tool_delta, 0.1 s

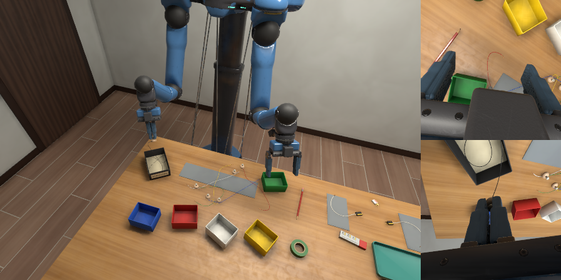R -232 710 758, 10 90 -41, 99 -5 13, 7. L 291 687 550, 5 89 -45, -100 1 -8, 94. Camera 909, 2 69 72, 100 -3 0

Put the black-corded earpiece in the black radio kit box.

R509499521508509531497 L500500500
